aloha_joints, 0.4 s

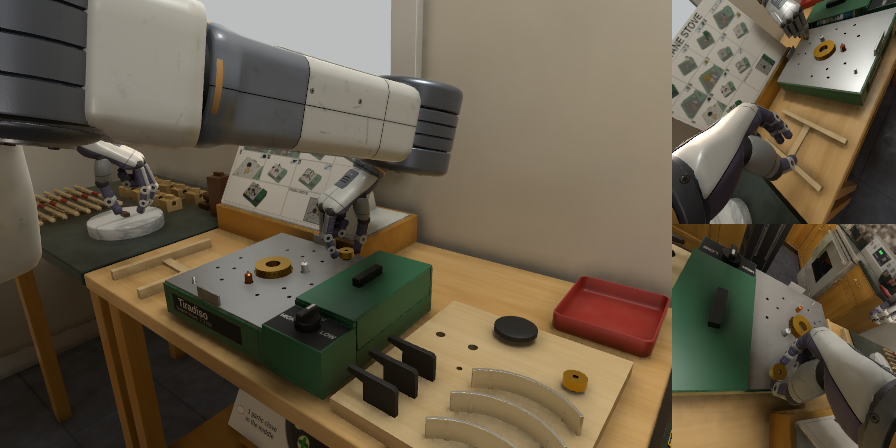R joints 74 28 -83 53 112 -98 -116, 573 -201 864, 1 0 -100, -77 64 0, 15, tips 15 25 125, 15 68 125, 7 44 74, -10 40 66, -22 39 59. L joints 93 66 -106 122 78 -42 10, 472 186 933, 0 0 -100, -64 77 0, 24, tips 15 -27 124, 24 -67 126, 6 -67 125, -10 -41 66, -21 -39 59. Torso joints 692. Base. Camera -119 -509 1186, 85 40 -34, 41 -91 -3
[1.616, 1.144, -1.843, 2.121, 1.364, -0.725, 0.166, 0.25, 0.015, -0.027, 0.124, 0.024, -0.067, 0.126, 0.006, -0.067, 0.125, -0.010, -0.041, 0.066, -0.021, -0.039, 0.059, 1.294, 0.494, -1.442, 0.925, 1.956, -1.706, -2.023, 0.16, 0.015, 0.025, 0.125, 0.015, 0.068, 0.125, 0.007, 0.044, 0.074, -0.010, 0.040, 0.066, -0.022, 0.039, 0.059, 0.692, 0.000, 0.000, 0.000]

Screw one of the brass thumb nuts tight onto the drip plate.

[1.616, 1.144, -1.843, 2.122, 1.363, -0.726, 0.167, 0.25, 0.015, -0.027, 0.124, 0.024, -0.067, 0.125, 0.006, -0.067, 0.125, -0.010, -0.041, 0.066, -0.021, -0.040, 0.059, 1.293, 0.494, -1.441, 0.923, 1.957, -1.707, -2.024, 0.16, 0.015, 0.025, 0.125, 0.015, 0.068, 0.126, 0.006, 0.044, 0.074, -0.010, 0.040, 0.065, -0.021, 0.039, 0.059, 0.692, 0.000, 0.000, 0.000]
